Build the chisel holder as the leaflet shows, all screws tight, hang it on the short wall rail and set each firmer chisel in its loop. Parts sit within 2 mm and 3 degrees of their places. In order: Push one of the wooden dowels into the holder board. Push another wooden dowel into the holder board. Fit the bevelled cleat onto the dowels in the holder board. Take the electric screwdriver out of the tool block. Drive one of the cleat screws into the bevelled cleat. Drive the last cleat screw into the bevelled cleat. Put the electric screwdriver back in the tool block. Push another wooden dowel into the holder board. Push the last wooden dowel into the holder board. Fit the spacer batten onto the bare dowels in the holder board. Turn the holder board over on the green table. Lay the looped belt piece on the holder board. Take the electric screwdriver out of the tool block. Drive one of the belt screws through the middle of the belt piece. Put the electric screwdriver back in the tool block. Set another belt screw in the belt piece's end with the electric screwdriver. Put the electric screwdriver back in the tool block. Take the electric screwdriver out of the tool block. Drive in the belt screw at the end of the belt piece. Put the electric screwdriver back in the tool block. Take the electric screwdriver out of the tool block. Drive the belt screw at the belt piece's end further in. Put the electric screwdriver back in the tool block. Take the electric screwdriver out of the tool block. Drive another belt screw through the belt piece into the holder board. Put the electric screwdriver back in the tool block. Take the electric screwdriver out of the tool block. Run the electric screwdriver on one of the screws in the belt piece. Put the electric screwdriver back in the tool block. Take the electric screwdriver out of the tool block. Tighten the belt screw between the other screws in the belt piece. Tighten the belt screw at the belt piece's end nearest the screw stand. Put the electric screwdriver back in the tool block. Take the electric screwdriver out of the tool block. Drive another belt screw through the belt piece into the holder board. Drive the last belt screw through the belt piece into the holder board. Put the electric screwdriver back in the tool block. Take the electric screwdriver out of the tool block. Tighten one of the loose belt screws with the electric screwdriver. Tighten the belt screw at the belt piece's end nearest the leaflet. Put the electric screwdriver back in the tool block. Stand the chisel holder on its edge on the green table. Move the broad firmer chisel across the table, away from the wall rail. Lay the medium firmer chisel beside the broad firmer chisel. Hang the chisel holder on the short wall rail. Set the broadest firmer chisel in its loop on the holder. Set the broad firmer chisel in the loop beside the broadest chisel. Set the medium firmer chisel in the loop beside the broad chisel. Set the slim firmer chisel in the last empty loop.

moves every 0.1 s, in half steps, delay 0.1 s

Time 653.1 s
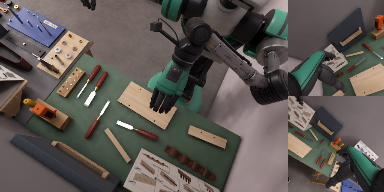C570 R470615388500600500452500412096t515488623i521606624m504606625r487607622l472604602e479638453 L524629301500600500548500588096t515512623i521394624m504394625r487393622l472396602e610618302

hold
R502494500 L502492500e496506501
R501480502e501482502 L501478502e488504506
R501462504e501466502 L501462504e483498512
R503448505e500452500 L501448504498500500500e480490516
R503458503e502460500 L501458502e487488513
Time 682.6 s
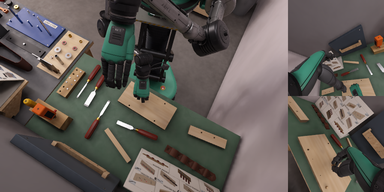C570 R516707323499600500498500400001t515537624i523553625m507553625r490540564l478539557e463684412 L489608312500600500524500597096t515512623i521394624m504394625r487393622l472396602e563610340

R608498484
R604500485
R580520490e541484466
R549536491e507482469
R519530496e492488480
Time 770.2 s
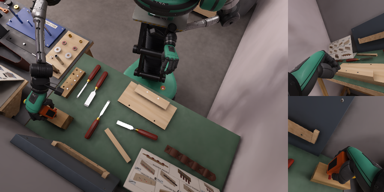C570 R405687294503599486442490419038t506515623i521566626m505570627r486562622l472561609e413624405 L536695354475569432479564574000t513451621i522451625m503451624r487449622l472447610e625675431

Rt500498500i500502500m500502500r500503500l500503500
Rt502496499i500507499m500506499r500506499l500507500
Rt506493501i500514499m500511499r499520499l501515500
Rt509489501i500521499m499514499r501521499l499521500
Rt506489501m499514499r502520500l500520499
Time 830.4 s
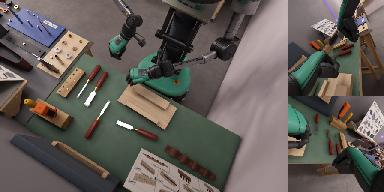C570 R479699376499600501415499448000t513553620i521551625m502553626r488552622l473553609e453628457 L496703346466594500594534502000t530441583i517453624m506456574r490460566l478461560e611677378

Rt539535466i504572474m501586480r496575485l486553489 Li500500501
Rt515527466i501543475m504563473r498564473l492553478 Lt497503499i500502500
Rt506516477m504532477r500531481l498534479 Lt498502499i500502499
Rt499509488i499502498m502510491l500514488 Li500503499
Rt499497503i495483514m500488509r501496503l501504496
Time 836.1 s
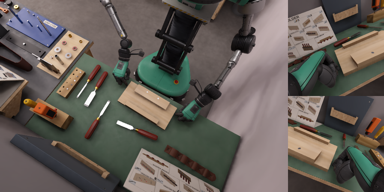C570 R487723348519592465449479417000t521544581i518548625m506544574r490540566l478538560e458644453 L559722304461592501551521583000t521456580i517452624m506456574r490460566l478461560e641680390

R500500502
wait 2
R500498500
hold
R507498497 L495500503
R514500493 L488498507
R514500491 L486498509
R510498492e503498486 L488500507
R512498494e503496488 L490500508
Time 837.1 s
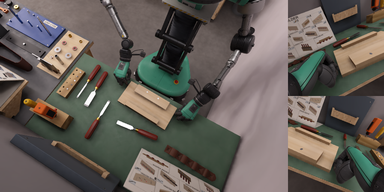C570 R489723347519592465449479417000t521544581i518548625m506544574r490540566l478538560e459645452 L557722305461592501551521583000t521456580i517452624m506456574r490460566l478461560e640681391

R514498493i499501500 L488500509
R516498493 L486500509
L486500509501502502500
R516492493i499502501 L486494509
R516484493 L486486507
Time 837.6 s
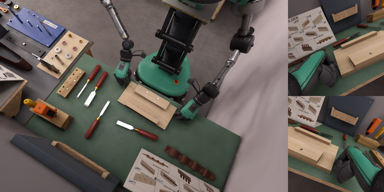C570 R489723347518592466448479417000t521544580i517547624m506544574r490540566l478538560e459644451 L557722305462592500551521583000t521456580i517452625m506456574r490460566l478461560e640681391

R514470491 L485470505
R513456489 L485458503
R511450486 L484452500
R511450486 L484452500i500502499
R510446484 L482446498i501503499
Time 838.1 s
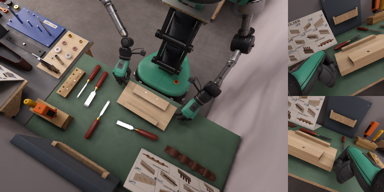C570 R488716346517592466448479417000t521544581i517550625m506544574r490540566l478538560e458641452 L556715304462592501551521583000t521456580i517450625m506456574r490460566l478461560e640680389

R510438484e492466492 L481440495
R508434481e492464490 L481436495i501503499
R508436481i500498499e494466492 L481436495
R514442491i500497499 L488444507i501503499
R521450505i501493498 L497450522501500502500i501504499
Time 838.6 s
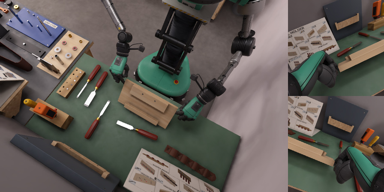C570 R486702342517592466447479417000t521544581i516552626m506544574r490540566l478538560e455633451 L554702301462592501551521584000t521456580i517452624m506456574r490460566l478461560e639678384

R527456515499494498500i501493498 L503458531501500502500
R531458517i501493498 L504460534i500502499
R533470524497494497500i501495498 L509472543501500504500i500501500
R541488534497492497500 L516488555501498502500
R544498539499492498500 L521500562501498502500i500501500
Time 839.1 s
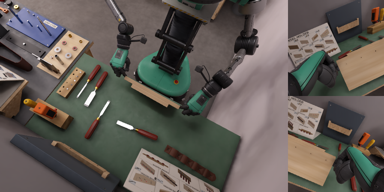C570 R489692347518592466448479417000t521544581i517548624m506544574r490540566l478538560e453629456 L557692306461592500550521584000t521456580i517454624m506456574r490460566l478461560e643678386

R544500539499492498500e496500516 L522502565501498502500i500501499e529512554
R537498525i500498500 L512500548e518508539
L498498526
R519494498i501496499
Li500499500
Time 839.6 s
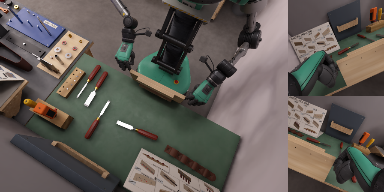C570 R494693355518592466451479416000t521544581i517548625m506544574r490540566l478538560e452629460 L564692317462592498547521586000t521456580i518454624m506456574r490460566l478461560e650679396

Li500499500
hold
hold
Li500498501
hold
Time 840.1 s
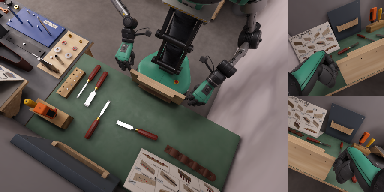C570 R494693355519592466451479415000t521544581i517547624m506544574r490540566l478538560e452629460 L564692316462592499547521586000t521456580i517454624m506456574r490460566l478461560e650679396

Ri500497499
hold
Ri500498499
hold
R517494496 Li501503499
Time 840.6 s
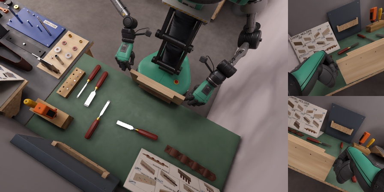C570 R494693355519592467451479415000t521544581i517547624m506544574r490540566l478538560e452629460 L564692316462592499547521586000t521456580i517450625m506456574r490460566l478461560e650679396

hold
R517494496499496498500 Li501504499
hold
Li501504499
Li501505498
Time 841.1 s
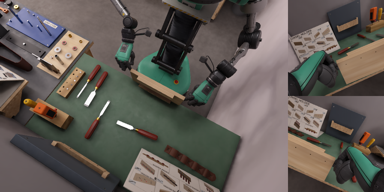C570 R494693355519592467451480415000t521544580i518546624m506544574r490540566l478538560e452629460 L564692316462592499547521586000t521456580i517450625m506456574r490460566l478461560e650679396

Ri500501500
hold
Li501505498
Ri500502501 Li501504499
hold
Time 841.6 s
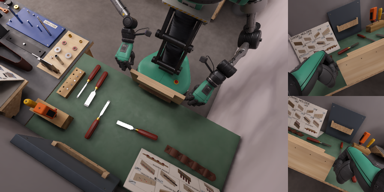C570 R494693355519592467451480415000t521544580i518546624m506544574r490540566l478538560e452629460 L564692316462592499547521586000t521456580i517452624m506456574r490460566l478461560e650679396

Ri500502501 Li501504498
Li500502499
Ri500498499
Li501503499
Ri500498499
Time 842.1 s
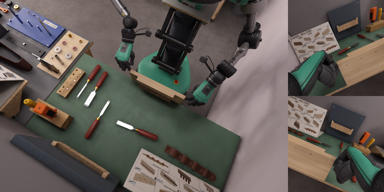C570 R494693355519592467451480415000t521544581i517549625m506544574r490540566l478538560e452629460 L564692316462592499547521586000t521456580i518454624m506456574r490460566l478461560e650679396

Ri500499500
Li501503499
Ri500501500 Li500501499
hold
Li500501500
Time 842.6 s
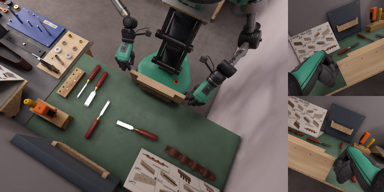C570 R494693355519592467451480415000t521544581i517549625m506544574r490540566l478538560e452629460 L564692316462592499547521586000t521456580i518455623m506456574r490460566l478461560e650679396

Ri500501500 Li500499500
Li500502499
Li501504499
Ri500502501 Li501504499
hold
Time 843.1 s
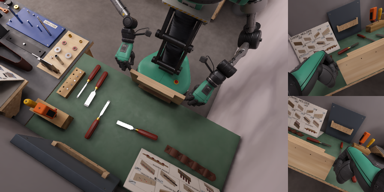C570 R494693355519592467451480415000t521544580i517547624m506544574r490540566l478538560e452629460 L564692316462593499547521586000t521456580i517452624m506456574r490460566l478461560e650679396

Li501503498
Ri501498499
Ri501496499
Li500499500
R517496496 L488498509i501503499
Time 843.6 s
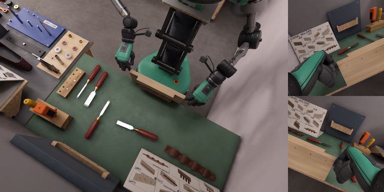C570 R494693355519592467451480415000t521544581i517549625m506544574r490540566l478538560e452629460 L564692316462593499547521586000t521456580i518455623m506456574r490460566l478461560e650679396

R517502496i501497499 L488506509i500500501
R517508496 L488514509i501506498
R517512496 L488516507
R516510493i501496498 L487514505i501507497
R510506484i501496498 L480506497i501505498
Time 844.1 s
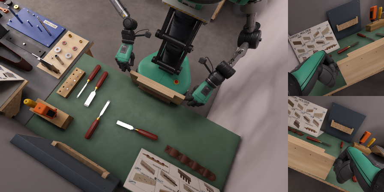C570 R494695355519592466451479415000t521544581i517549625m506544574r490540566l478538560e452630460 L564695316462593499547521586000t521456580i518457623m506456574r490460566l478461560e650679396

R502500472 L473498485
R497498460i500502501 L467496474
R494500455i500503501 L464498469
R492502455i500502501 L462502469i500501499
R492504455i500501501e508496467 L463506467i500500499
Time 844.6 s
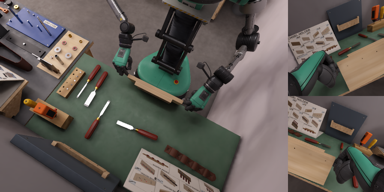C570 R491695348519592467451479415000t521544581i517549624m506544574r490540566l478538560e453630456 L560695310462592499548521585000t521456580i519460621m506456574r490460566l478461560e646679391

R492506453i501495499 L463508467i500498500
R494508454i501493498 L465510465
R494512455 L464514467i500499501
R496516456i501495498 L466518470i500499501
R497520458 L467522472i500501500
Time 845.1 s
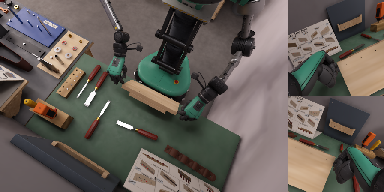C570 R484698338519592467451480415000t521544581i517547624m506544574r490540566l478538560e456630449 L554699299462592500548520585000t521456580i518458621m506456574r490460566l478461560e638678383

R499524461 L467524474i501503499
R500528463i500499500 L469528476
R503528468 L472530481
R507528471e519514472 L475528484i500501499
R508528475i500499500e519514472 L476528488
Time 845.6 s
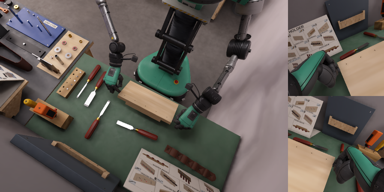C570 R480706329519592467451480415000t521544581i517546624m506544574r490540566l478538560e459634441 L549706290462592500548520585000t521456580i519461621m506456574r490460566l478461560e630677378

R507526477 L478528491i500498501
R508526481 L477528493i499498501
R512524484 L481524495
R513520487i500501500 L482520500
R515514489 L485514501
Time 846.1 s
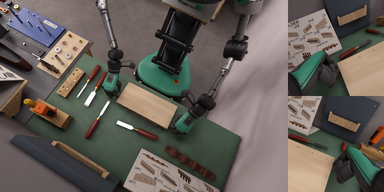C570 R477714325519592467451480415000t521544580i517546624m506544574r490540566l478538560e463638437 L547714286462592500548520585000t521456580i519460621m506456574r490460566l478461560e626676376

R517510490 L485510503
R516506491 L487506503i500501500
R516502491 L487502505
hold
L488502507501500502500
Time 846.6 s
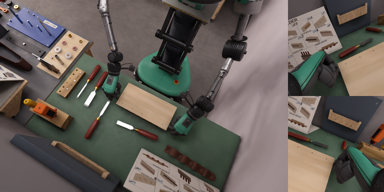C570 R477717324519592467451479415000t521544580i518545624m506544574r490540566l478538560e465640435 L546717285462592499548521585000t521456580i519461621m506456574r490460566l478461560e624675375

Ri500502501
Li500499500
R517502496i500503501 L488502506
R511502498i500504501 L495502503i499498501
R504502501 L502502499
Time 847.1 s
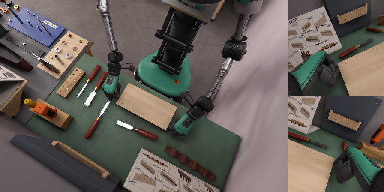C570 R477717324519592466451479415000t521544580i518546624m506544574r490540566l478538560e465640435 L546717285461592499548521585000t521456580i519460621m506456574r490460566l478461560e624675375

R497502503 L509502496
R490500506i499504501 L514498491
R488490507i499505501 L514490493i499496502
R490480506i499503501 L509480496i499494502
R495474503i500502501 L506476499i500498501
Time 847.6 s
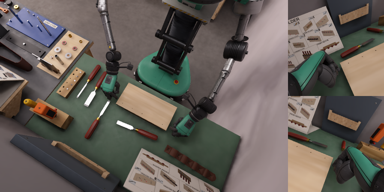C570 R475716325520592466452479415000t521544580i517547624m506544574r490540566l478538560e464639437 L548716284460592500548521585000t521456580i518456623m506456574r490460566l478461560e625675375

R495472503i500501500 L505472497i500498501
R493462503e487468505 L505462497i500498501
R493450503e485460505 L505450497i499498501
R495446503e486460507 L504446499
R497450503 L504450499
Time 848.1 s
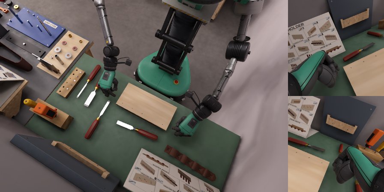C570 R473706326520592466452479415000t521544581i517548624m506544574r490540566l478538560e460633438 L550706283461592500548521585000t521456580i517453624m506456574r490460566l478461560e628674374

R500470502i500499500 L502470499
hold
R500500500
L500500500
hold
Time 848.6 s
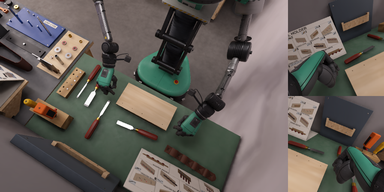C570 R473701326520592466452479415000t521544581i517548624m506544574r490540566l478538560e459628440 L550701283461592500548521585000t521456580i517453624m506456574r490460566l478461560e628673373

hold
hold
B502500502
B507501507
B514503513
B521505520
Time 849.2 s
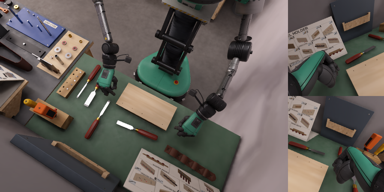C570 R474700323521592466453479414000t521544581i517547624m506544574r490540566l478538560e459628438 L552700282461592499546521586000t521456580i517453624m506456574r490460566l478461560e629673372

B527506526
B532506531
B535507534
B537508536
B538508537
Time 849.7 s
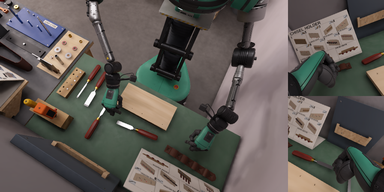C570 R484701298524592469463479410000t521544581i517547624m506544574r490540566l478538560e456628412 L565701264461592495537521590000t521456580i517453624m506456574r490460566l478461560e632673363

B537508536
B534508533
B531507529
B526505524
B519503519
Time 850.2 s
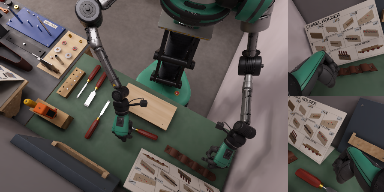C570 R498701270528592472474479406000t521544581i517547624m506544574r490540566l478538560e457628380 L583701246462592491526521594000t521456580i517453624m506456574r490460566l478461560e637673353

B512502512
hold
hold
hold
hold
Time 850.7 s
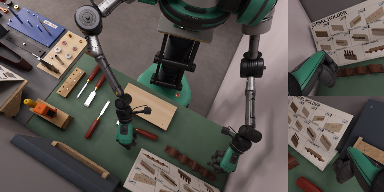C570 R502701264528592473476479405000t521544581i517547624m506544574r490540566l478538560e458628370 L587701243462592489524521595000t521456580i517453624m506456574r490460566l478461560e639673350

hold
hold
Lt500500503i499495502m500500501
Lt499503519i499482504m499499513
Lt497521539i500460504m499486535
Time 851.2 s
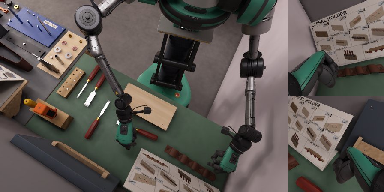C570 R502701264528592473476479405000t521544581i517548624m506544574r490540566l478538560e458628370 L587701243462592489524521595000t521456583i517450625m506457575r490460566l478461560e639673350

Lt495544539i503454500m500455546l501500500
Lt496551522i506464497m501447534
Lt498531505i504484497m501459513
Lt500515498i504490497m501480501
Lt500506498m500489499
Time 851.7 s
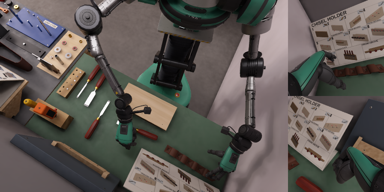C570 R502701264528592473476479405000t521544581i517547624m506544574r490540566l478538560e458628370 L587701243462592489524521595091t515507625i521399626m506402625r490460566l478462560e639673350

Lm500493500
L496500499501502496500t499494501i501506501m500506500
L485502493502510484500t499488501i500512501m500513500
L472506487504518474500t500486501i500514501m500512500
L466506486505520468500t500489500i500511500m500512500
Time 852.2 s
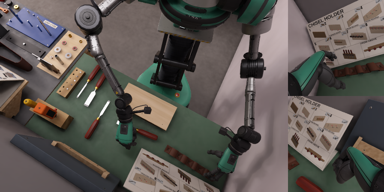C570 R502701264528592473476479405000t521544581i517547624m506544574r490540566l478538560e458628370 L585702242468594492529518594082t515502625i524405626m506405625r490460566l479462560e638672348

L468506486505520468500t500489500i500511500m500512500
L468506486503520468500t500494500i500502500m500503500r500500499l500499500
L470512487503520470500t500500499i500500499m500501500r500499500
L478532491503516476500t500497500i500504500m500503500
L485544494502510484500t501488499i500507500m500507499r500500499l501500499
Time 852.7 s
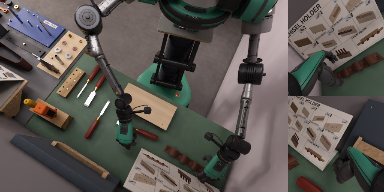C570 R502701264528592473476479405000t521544581i517547624m506544574r490540566l478538560e458628370 L578705239495600499549503587062t515492624i524414625m506415625r490460566l478461559e629663337

L492532498500506492500t500499500i500501500m500501500r500501500l501500500
Lt500501500i500501500m500500501
L500498502500500500500
L500498502i500501500m500501500
hold
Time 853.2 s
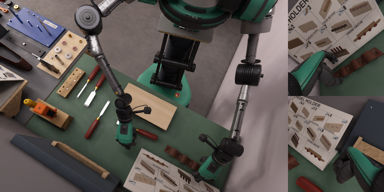C570 R502701264528592473476479405000t521544581i517547624m506544574r490540566l478538560e458628370 L577710239500600500552500585054t515488624i524419625m506418626r490460566l479461559e625662335

Lr500499500
L500500500
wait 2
L502530500
L502558500
L501560502
L500538500
